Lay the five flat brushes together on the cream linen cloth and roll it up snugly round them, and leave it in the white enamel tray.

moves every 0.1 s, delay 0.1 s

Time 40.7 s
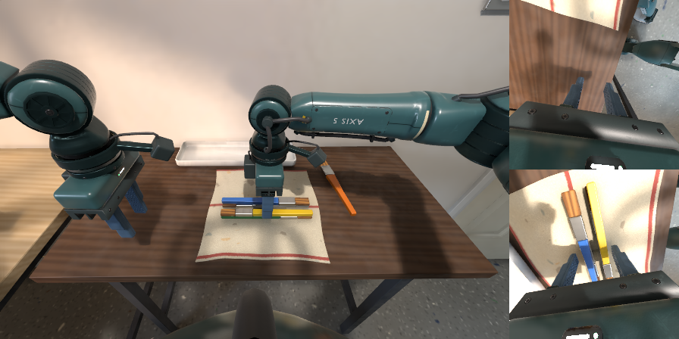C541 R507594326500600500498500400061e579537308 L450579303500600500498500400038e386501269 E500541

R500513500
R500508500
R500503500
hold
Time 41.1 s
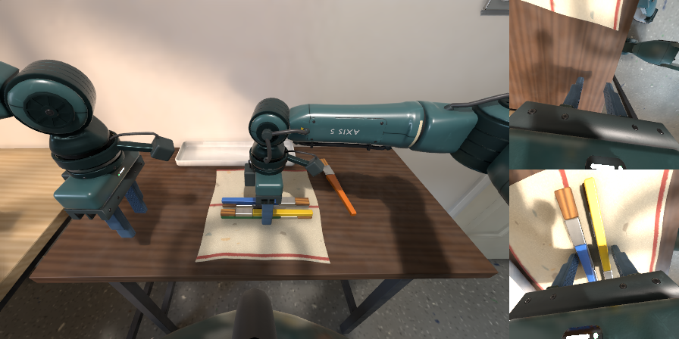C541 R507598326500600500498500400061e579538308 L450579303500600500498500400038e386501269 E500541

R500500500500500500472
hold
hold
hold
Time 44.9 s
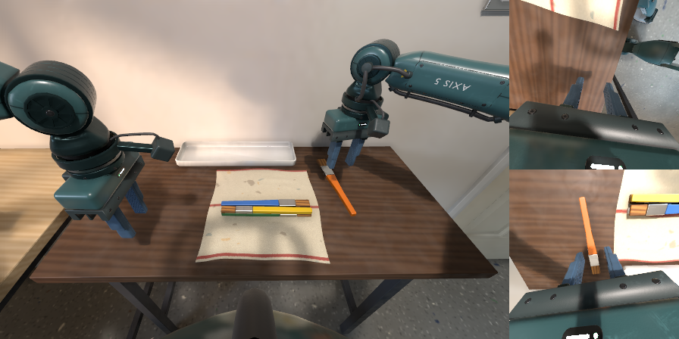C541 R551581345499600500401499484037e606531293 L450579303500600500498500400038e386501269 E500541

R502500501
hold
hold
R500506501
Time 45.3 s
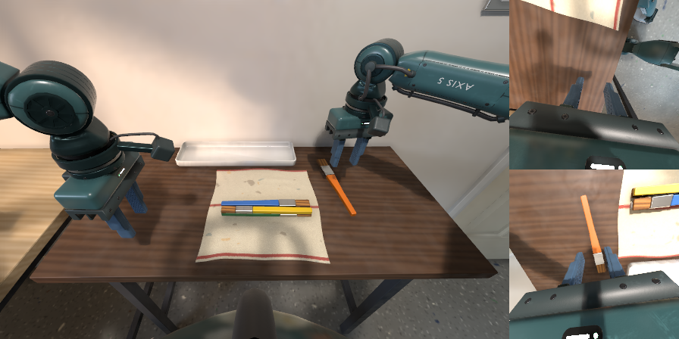C541 R552581346500600500401500487037e605531293 L450579303500600500498500400038e386501269 E500541

R500514501
R501527502500501500500
R501534502
R500532501500501500500
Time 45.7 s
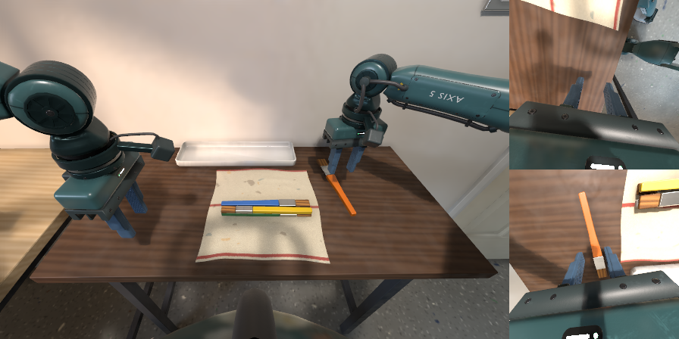C541 R553590347500600500401500488037e606535294 L450579303500600500498500400038e386501269 E500541

R500525500
R500517500
R500512500
R500506500
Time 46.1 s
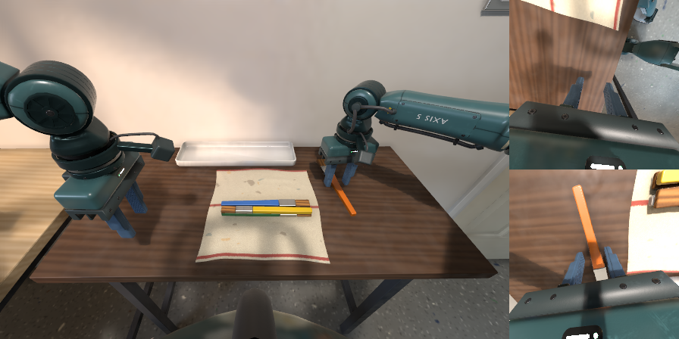C541 R553599347500600500401500488037e606539294 L450579303500600500498500400038e386501269 E500541

R500502500
R500500500500500500462
hold
hold
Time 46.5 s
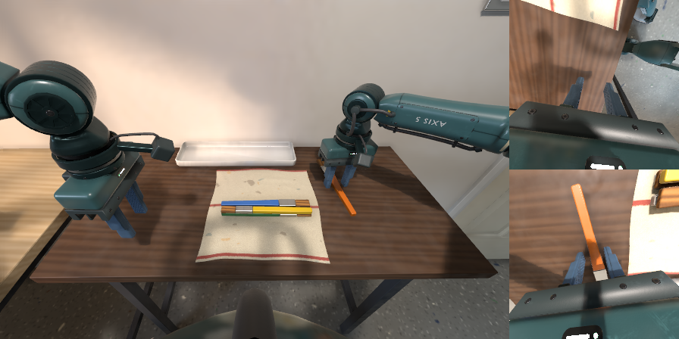C541 R553599347500600500401500488027e606539294 L450579303500600500498500400038e386501269 E500541

hold
hold
hold
R500499500
R500493500500497500500e499492500
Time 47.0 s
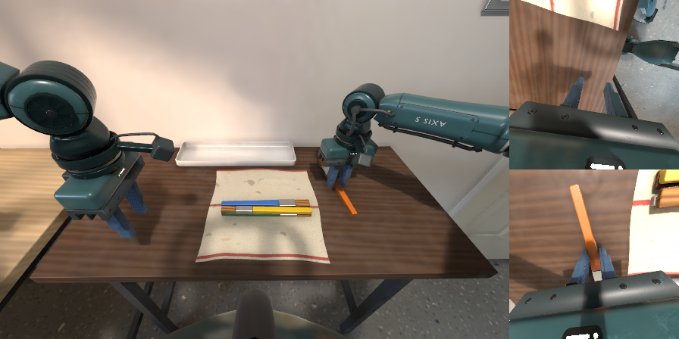C541 R553599347500600500401500488019e606539294 L450579303500600500498500400038e386501269 E500541

R499485500500494500500e500489499
R496476499500489500500
R492472497500484500500
R485479493500481500500
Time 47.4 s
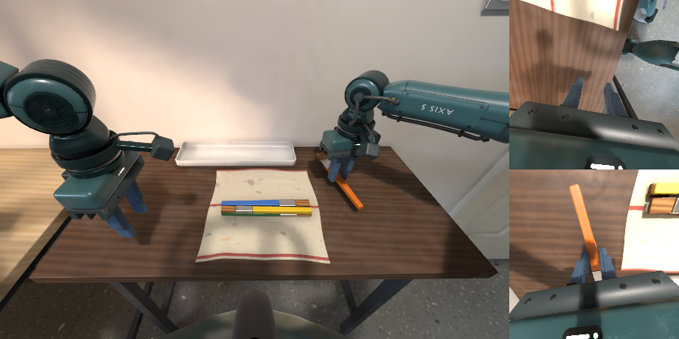C541 R551590346500600500404500474019e605534294 L450579303500600500498500400038e386501269 E500541

R479489490500480500500
R477496489500480500500
R476498489499480501500
R476499489499480501500
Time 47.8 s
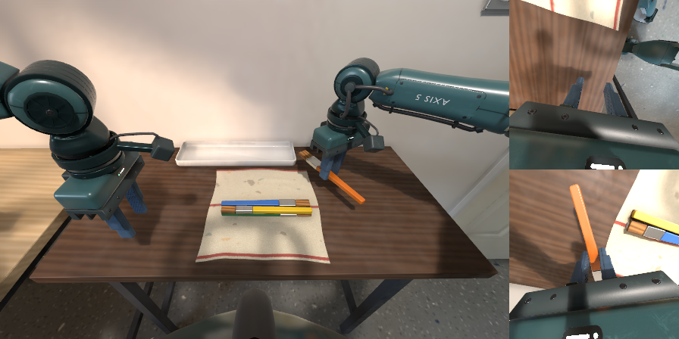C541 R542587342500600500416500447019e601533297 L450579303500600500498500400038e386501269 E500541

R476499489500481500500
R475499489500480500500
R475498489500480501500
R476499489500480501500
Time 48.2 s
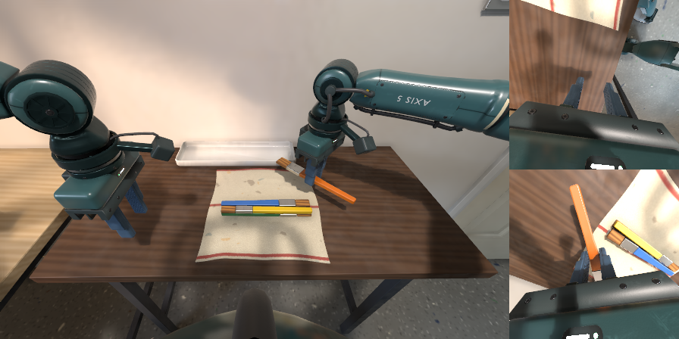C541 R531587337500600500435500424019e596533300 L450579303500600500498500400038e387501269 E500541

R476498489500481500500
R476498489500481500500
R475498489500480500500
R476499489500480501500
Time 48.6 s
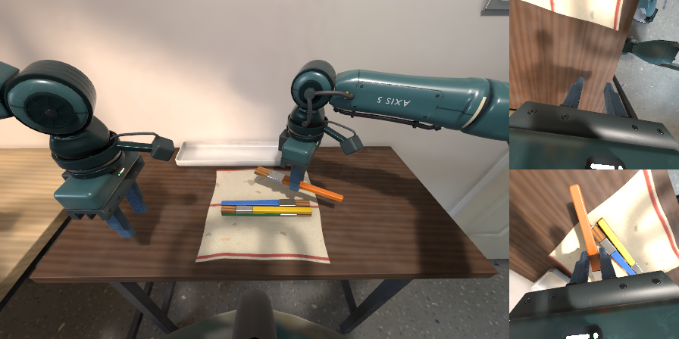C541 R521586333500600500459500409019e590533303 L450579303500600500498500400038e386501269 E500541

R476499489500481501500
R476499489500481500500
R476498489500481500500
R480499491500484500500
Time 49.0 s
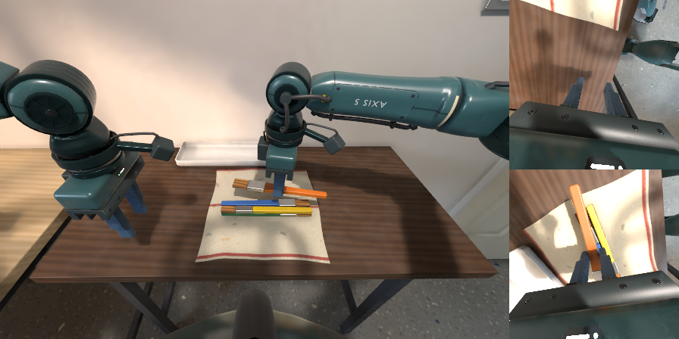C541 R511585328500600500486500401019e583532306 L450579303500600500498500400038e387501269 E500541

R486499493500488500500
R493500497500493500500
R497500499
hold
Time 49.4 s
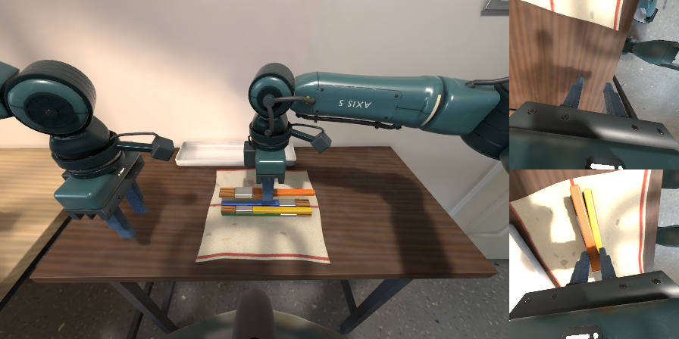C541 R507585326500600500498500400019e579533307 L450579303500600500498500400038e386501269 E500541

hold
R500505499e500500500
R500511499e501502500
R500513500
R500513500
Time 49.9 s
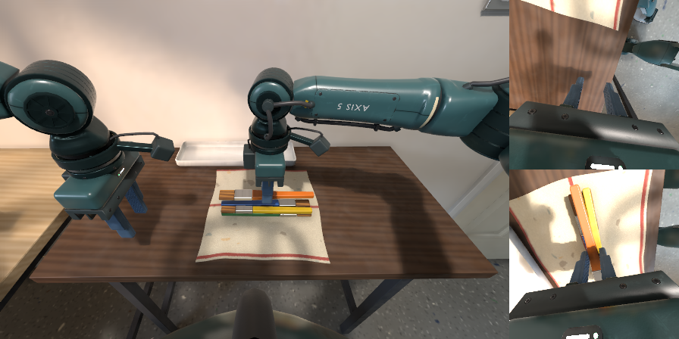C541 R507588326500600500498500400019e579533307 L450579303500600500498500400038e386501269 E500541

R500512500
R500509500
R500506500
R500504500500500500514
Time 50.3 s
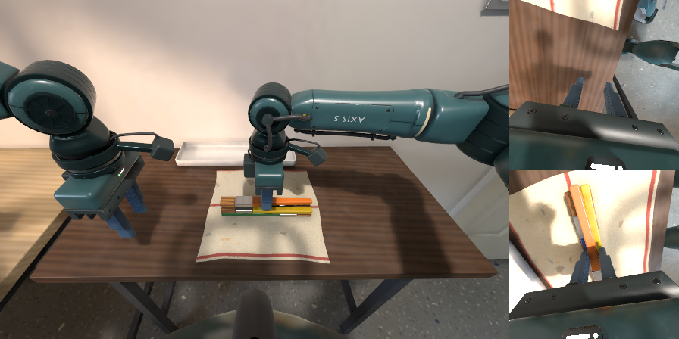C541 R507593326500600500498500400019e579535308 L450579303500600500498500400038e386501269 E500541

R500502500500500500510
R500501500
hold
hold
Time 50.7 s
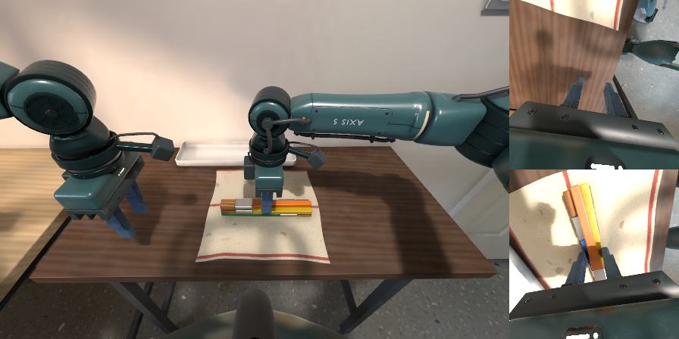C541 R507594326500600500498500400029e579536308 L450579303500600500498500400038e386501269 E500541

hold
R500499500
R500496500
R500490500 L501500500500500500488
R500481500 L506501500
R502475497500500500496 L514502499
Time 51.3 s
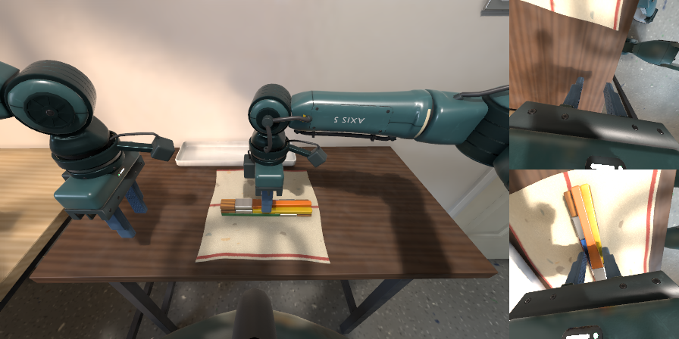C541 R507591326500600500498500400029e579534307 L450579303500600500498500400033e387501269 E500541

R512479485 L527505497
R523488471 L538507495e528496530
R530497462 L546508495e533502537
R530504460 L547508495e532511539
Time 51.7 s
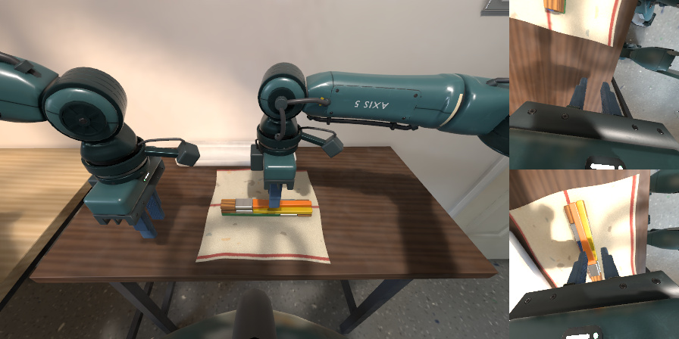C541 R513583318500600501498501400025e589531303 L462581302500600500498500400026e398499281 E500541

R526506465 L541507495e521532541
R521506471 L531506496e508553540
R517505476 L516503499e501546526
R511504484 Le498523510
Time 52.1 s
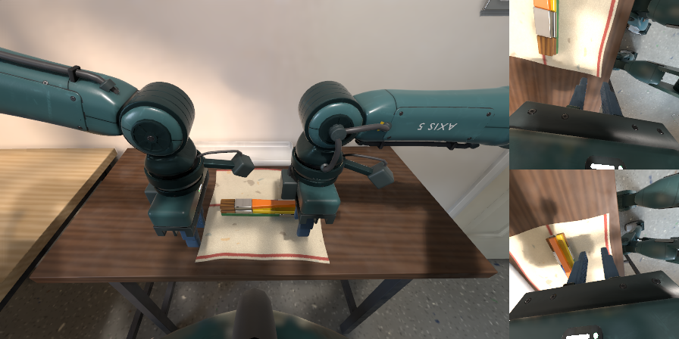C541 R523586304500600501498501400025e599532298 L478584299500600499498499400026e404515296 E500541

L501500500
R501500499
hold
R501500500 L499500500
